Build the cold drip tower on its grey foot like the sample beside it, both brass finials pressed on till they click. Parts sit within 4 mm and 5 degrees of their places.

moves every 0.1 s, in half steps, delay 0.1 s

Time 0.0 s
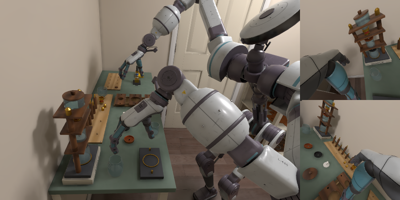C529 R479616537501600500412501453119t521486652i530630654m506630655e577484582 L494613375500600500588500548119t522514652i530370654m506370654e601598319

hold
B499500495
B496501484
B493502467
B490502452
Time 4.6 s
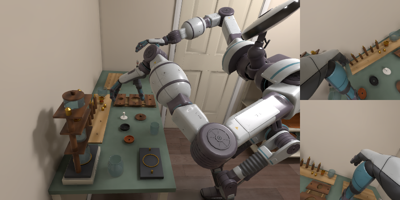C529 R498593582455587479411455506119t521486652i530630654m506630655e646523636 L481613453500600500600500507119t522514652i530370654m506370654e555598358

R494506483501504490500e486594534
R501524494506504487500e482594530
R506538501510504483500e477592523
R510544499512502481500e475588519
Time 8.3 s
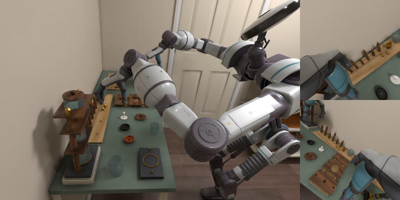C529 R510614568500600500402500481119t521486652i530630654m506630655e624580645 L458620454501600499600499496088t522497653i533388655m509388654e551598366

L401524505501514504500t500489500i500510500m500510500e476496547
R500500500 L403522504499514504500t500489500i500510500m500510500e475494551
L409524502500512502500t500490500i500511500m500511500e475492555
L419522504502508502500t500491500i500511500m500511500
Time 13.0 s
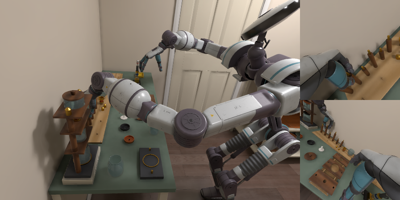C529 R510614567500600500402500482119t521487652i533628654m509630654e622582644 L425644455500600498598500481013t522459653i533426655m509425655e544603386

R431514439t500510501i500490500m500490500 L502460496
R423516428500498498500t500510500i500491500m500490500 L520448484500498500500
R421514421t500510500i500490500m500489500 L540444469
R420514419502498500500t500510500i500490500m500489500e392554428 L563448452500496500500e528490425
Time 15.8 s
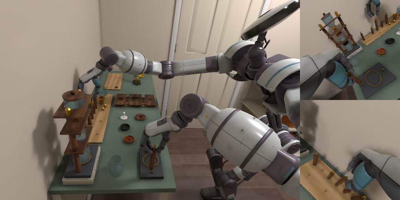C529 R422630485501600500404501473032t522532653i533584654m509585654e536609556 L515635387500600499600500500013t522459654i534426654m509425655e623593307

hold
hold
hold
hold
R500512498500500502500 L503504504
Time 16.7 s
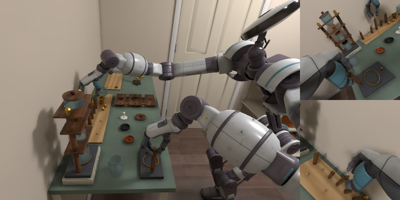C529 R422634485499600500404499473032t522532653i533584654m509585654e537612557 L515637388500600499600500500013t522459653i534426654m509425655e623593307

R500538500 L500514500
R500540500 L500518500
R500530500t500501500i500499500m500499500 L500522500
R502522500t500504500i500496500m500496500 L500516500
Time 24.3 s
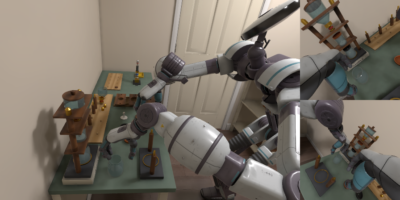C529 R505619431499600500411499454032t522532653i534584655m509584655e537616547 L479644387501600499600499496066t521486653i534399655m509399655e598604320

R442564571500508500500t500489500i500511500m500511500e530528568 L484512514
R447572566500508500500t500489500i500511500m500511500e532532565 L496508503
R451574564500508500500t500490500i500509500m500509500e533530559
R452578562500508500500
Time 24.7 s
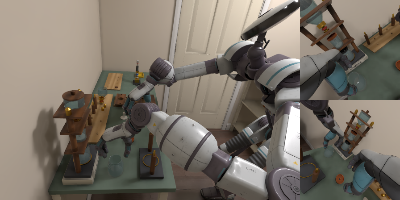C529 R493631446500600500409500459058t521519653i534598655m509598655e542622561 L474647391500600499600500497066t521486653i534399655m509399655e593606324

R450578560500508502500
R452582558500506502500
R454582557500506500500
R464572548e528518536 L500500500
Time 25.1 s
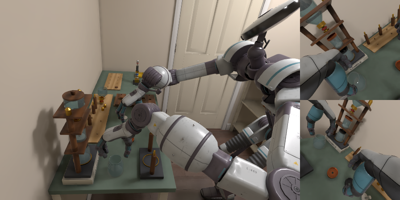C529 R483648459500600500407500464070t521513653i534603655m509603655e549629571 L475647391500600499600500497066t521486653i534399655m509399655e593606323

R471556537
R483536522
R491522511500500502500
hold
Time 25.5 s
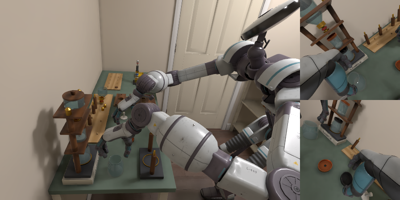C529 R477660467501600500406501466070t521513653i534603655m509603655e554632576 L475647391500600499600500497066t521486653i534399655m509399655e593606324

R500504502
hold
hold
hold
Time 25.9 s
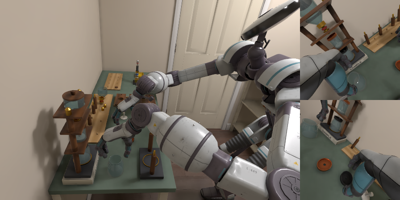C529 R476661468500600500406500465070t521513653i534603655m509603655e555632577 L475647391500600499600500497066t521486653i534399655m509399655e593606324

R500512498 L500514500498500500500
R498524498500500498500 L500526498
R500530500 L500534500
R498528500t500504500i500498500m500498500 L498528498t500497500i500502500m500502500
R500522500t500507500i500495500m500495500 L500522500t500493500i500505500m500506500
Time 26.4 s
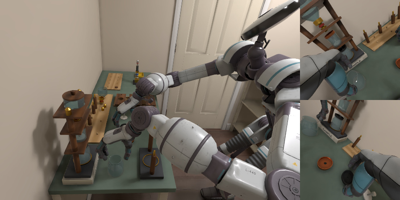C529 R476665467501600500406501465070t521513653i534603655m509603655e555634576 L475651391500600498600500497066t521486653i534399655m509399655e594608324

R500514500i500495500m500495500 L500514500t500494500
Rt500505500i500495500m500495500 Lt500495500i500505500m500506500
Rt500504500i500495500m500495500 L500502500t500496500i500505500m500506500
R500502500i500495500m500495500 Li500505500m500506500
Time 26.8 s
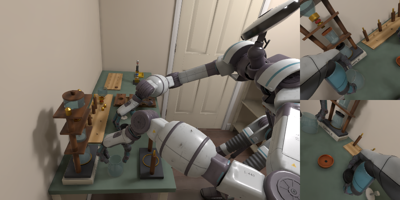C529 R476669467501600500406501466058t522519653i534597655m509598655e556635576 L475655391500600498600500497054t521479653i534404655m509405655e594609324

Rt500503500i500495500m500495500 Lt500501500i500505500m500500499
Rt500498500i500495500m500501500 Lt500498500i499501500m500502499
Rt500501500i500499500m500499500 Lt500493499i499502500m500504499
Rt500507499i500499499m500497499 Lt501488498i499503499m500506499
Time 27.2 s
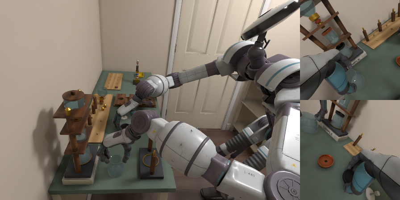C529 R476669468500600500406500466053t522520653i534592655m509594655e556635576 L475655391500600498600500497051t521480653i534408655m509407655e594609324

Rt501513498i499497499m500494498 Lt501487498i500505499m500506499
Ri499495499 Lt500487498i500506499m500507498
Rt501512499m500493499 L500492500
Ri499494500 L502484500
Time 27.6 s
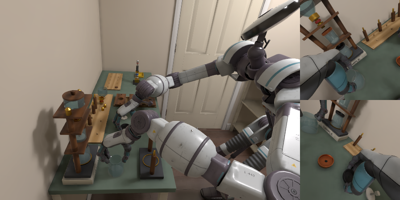C529 R476669467501600500406500466050t522522653i534592654m509594654e556636576 L475655391500600498600500497049t522477653i534408655m509408655e594609324

Rt500511499 L508470503
L519462507
L540458515
L564462522e525478479
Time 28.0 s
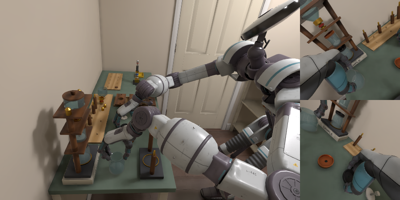C529 R476669467500600500406500465050t522522653i533592655m509593655e556635576 L476650392500600498600500497049t522477653i534408655m509408655e595608323

L579468528500502498500e534478474
L587476529e538482475
L593486532500502498500e542486475
R500500500 L593490532
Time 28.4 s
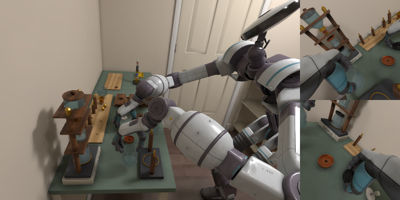C529 R476669467500600500406500465050t522522653i533592655m509593655e556636576 L491643397500600498600500496049t522477653i534408655m509408654e601604318

L587498529500502498500
L577506528
L554512521502502498500
L533514512
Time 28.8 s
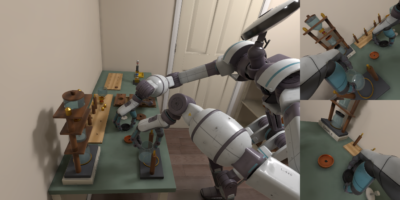C529 R476669467501600500406500465050t522522653i533592655m509593655e556635576 L509642403500600498600500495049t522477653i534409655m509408654e609602314

L514512504
L506508503
L500502500500500498500
hold
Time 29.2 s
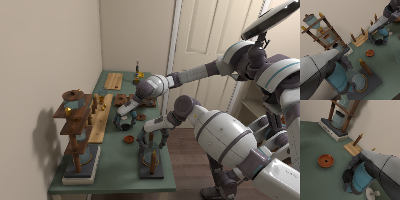C529 R476669467501600500406500466050t522522653i533592655m509593655e556635576 L514645405500600499600500494049t522477653i534409655m509408654e612603313

L500500500
hold
hold
hold
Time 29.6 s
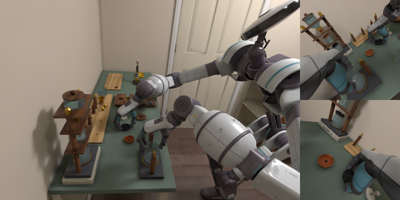C529 R476669467500600500406500466050t522522653i533592655m509593655e556635576 L514645405501600499600499494049t522477653i534409655m509408654e612603313

L498506500
L496514499
L496516499
L498512500
L500514500
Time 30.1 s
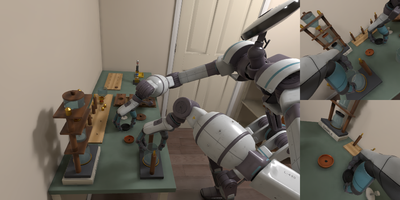C529 R476669467501600500406500466050t522522653i533592655m509593655e556635576 L513647404501600499600499494049t522477653i534409655m509408654e611604314

L502516500
L500512500
L500506500
hold
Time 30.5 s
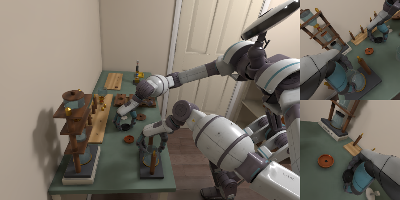C529 R476669467500600500406500466050t522522653i533592655m509593655e556635576 L513650404501600499600499494049t522477653i534409655m509408654e612605314

hold
hold
R500492500 Lt500494500i499503500m500503500
R500484498 L500500500t500499500i500500501m500501500
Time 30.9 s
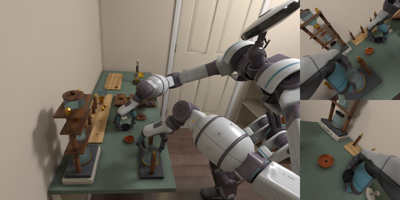C529 R476669468501600500406500466050t522522653i533592655m509593655e556635576 L513650405501600499600499494049t522478653i534409655m509409654e612605314

R495472489 Lt500501500i500499500m500499500
R491464477 L500500500
R485454458500498500500e466476463 Li500499500m500499500
R483450441502496500500 L498498500t500501500i500498500m500499500e498492498
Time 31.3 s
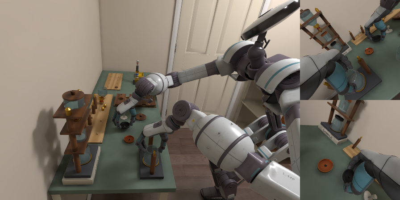C529 R475663464501600500406500465050t522522653i533592655m509593655e554634574 L513650405501600499600499494052t521480653i534407655m509407655e612605314

R485446426500496500500 L500490500t500505500i500495500m500494500
R491446416500494500500 L500480498t500506500i500494500m500493500
R497446413500494502500 L501466494t500504500m500495500
R503446412500492502500 L502448486t500501500
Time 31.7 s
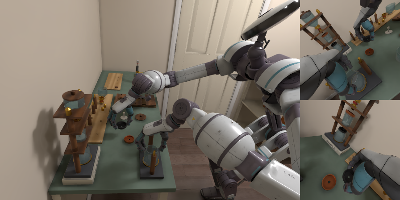C529 R472652449501600500408501462050t522522653i533592655m509593655e546629561 L513647404501600499600499494063t521484653i534402655m509401655e612603314

R513448411500492500500e469472429 L505438464500502500500t500499500
R523448412500492500500e472470432 L506436438500506502500
R535452416500492502500e478476437 L506442418500506500500
R545456417498492502500e484482439 L509448412500506500500
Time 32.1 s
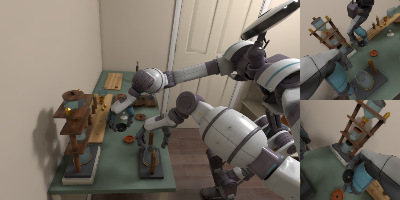C529 R475641431500600500410501457050t522522653i533592655m509593655e539623546 L514635395500600498600500492063t521484653i534401655m509400655e616597310

R556462425500492500500 L509458412500508500500
R565466430500492500500 L507460410500508500500
R577476437500492500500 L508466406502508500500
R584484444500494500500 L508468404502506500500
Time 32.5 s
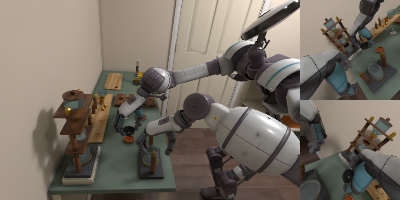C529 R488633415500600500412500452050t522522653i533592655m509593655e536620534 L516626377500600498599499486063t521484653i534401655m509400655e630587305

R592496455500494500500e504508470 L508476402500506500500
R593508464500494500500e507514477 L508482404500506500500
R582526476e510524485 L507492412500504500500
R569536483500498498500e513530490 L507500426
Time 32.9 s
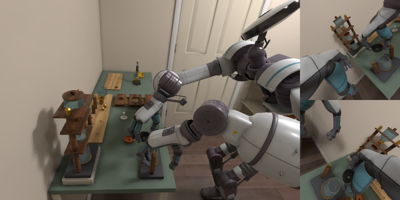C529 R506633406499600500415499448050t522522653i533592655m509593655e537622527 L517621357500600499598500482063t521484653i534401655m509400655e644579302

R544538489e512526498 L505510448
R521530495 L502514470
R508522499 L500512488
R502510500t499512499i500495499
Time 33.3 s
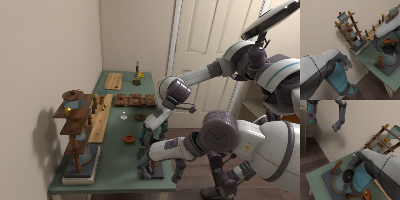C529 R515640404500600500415500448050t522522653i533592655m509593655e539627526 L518623347500600499598500482063t521484653i534401655m509400655e650575302

hold
hold
hold
L500500500500502500500
hold
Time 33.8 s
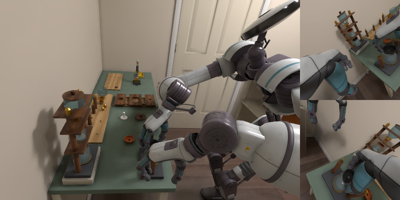C529 R515641404500600500415500448050t520522653i534591655m509593655e540628526 L518623347500600499598500482063t521484653i534401655m509400655e650575302

hold
R498510498
R496518498
R496518499
